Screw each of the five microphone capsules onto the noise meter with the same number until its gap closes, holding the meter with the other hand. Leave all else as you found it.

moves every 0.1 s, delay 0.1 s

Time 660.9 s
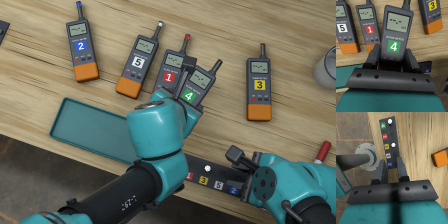C578 R532699258452586515531500595025 L505702294528588539582499442054

R493503503 L466473488501512500500
R476512509 L465475488502513498500
R464520514 L469482489503513496500
R462521514 L476492492505510494500
R466519513 L484502495506507491500
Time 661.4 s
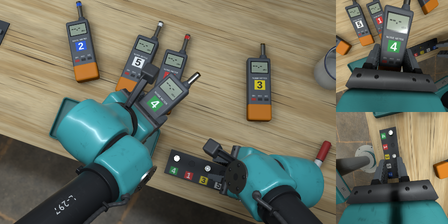C578 R523704261452587515530500595025 L489690288539585535568499426054

R463519514 L488505497506504491500
R461521515 L490505498506503493500
R470516510 L491506498505503493500
R487507504 L492506498505503493500
L493505497505504493500
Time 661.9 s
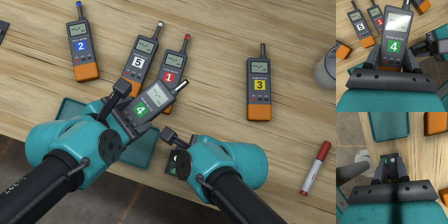C578 R504714268452587515530500595025 L483693286556573540560498420054

R501499500 L493505497505504493500
L493505498505503493500
L492505497505503492500
L491506496506504491500
L489508496508505489500
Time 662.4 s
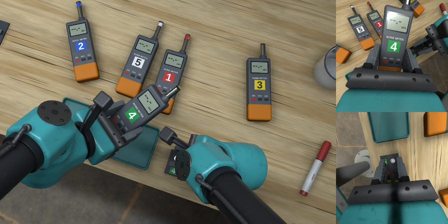C578 R504714268452587515531500595025 L479695285567560543556498417054

L490507497508504490500
L494504498
L498501499501501498500
hold
hold
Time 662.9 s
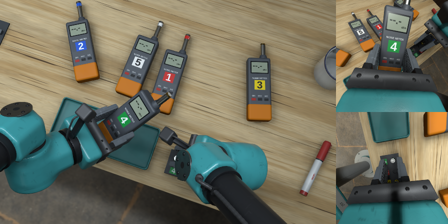C578 R504714268452587515531500595025 L476697284575549545552500414054

R496508502
R492516503
R491516503
R493512502
R495508501
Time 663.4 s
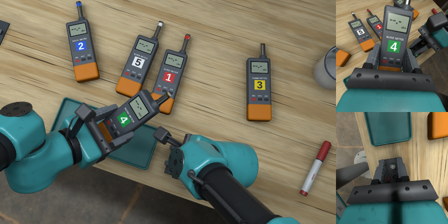C578 R501720269452587515531500595025 L476697284575549545552500414054

R497506501
hold
hold
R500500500500500500483
hold
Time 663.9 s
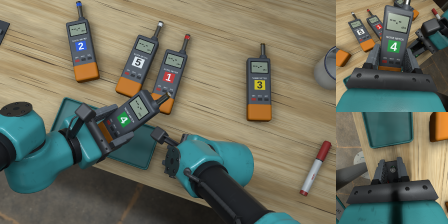C578 R500722270452587515531500595025 L476697284575549545552500414054

hold
hold
hold
hold
R500493500
R500484501
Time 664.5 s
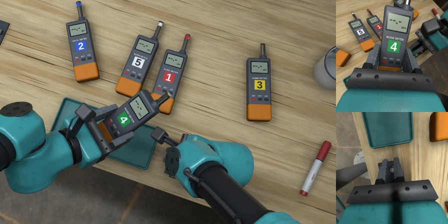C578 R500721270452587515531500595012 L476697284575549545552500414054

R500473503499499503500
R501468507498498506500
R502468513496496511500
R503473517494495515500
R504475519494494518500
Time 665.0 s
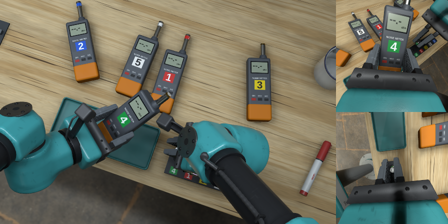C578 R500707274442581509526508596012 L476697284575549545552500414054

R503476520494494518500
R504476520494494518500
R504476519493494518500
R504475519493494517500
R504475520494494517500
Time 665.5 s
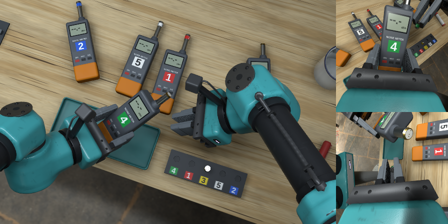C578 R502693284419559493510525596012 L476697284575549545552500414054

R505476520494494518500
R505476519493494518500
R505475519493494517500
R505475520494494517500
R503477519494495517500
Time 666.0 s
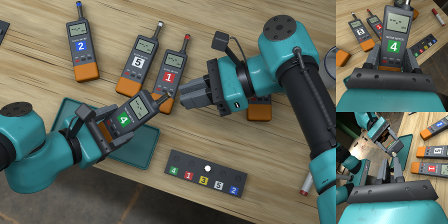C578 R505680293408533479492536593012 L476697284575549545552500414054

R501481515494495516500
R495492507496496511500
R490502499497498506500
R491503497
R497502499
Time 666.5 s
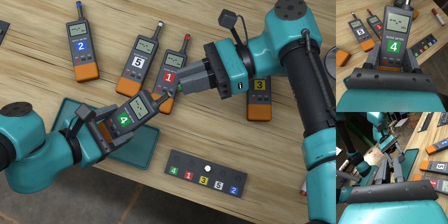C578 R503673298405509470475540588012 L476697284575549545552500414054

hold
hold
R497502499
R495504499
R494505498500500501500
R494504498499499501500
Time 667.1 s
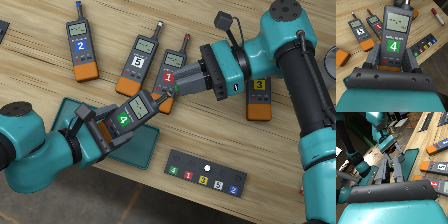C578 R501674298405509470476540588012 L476697284575549545552500414054

R496502499
hold
R500500500
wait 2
R499501499
R498502498
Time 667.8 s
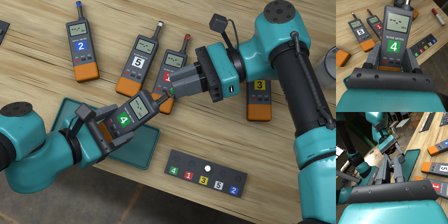C578 R500675298405507469475541588012 L476697284575549545552500414054

R497502499
R498501499
R498501499
R498501499500501499500
R499501500494504496500
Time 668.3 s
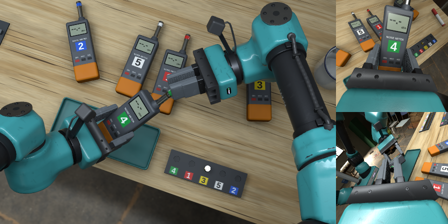C578 R499676297405508469475541588012 L476697284575549545552500414054

R499501501488509492500
R499502502482514488500
R499502502477516486500 L500499500
R500503503475518485500
R500503502475518485500
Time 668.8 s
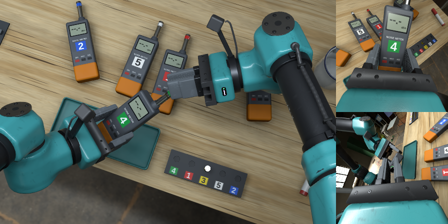C578 R498677298403520486503568573012 L475698283575549545551500414054

R501503502475518485500
R501503502476518485500
R501502501475518485500
R501503501475518485500
R501503501475518485500
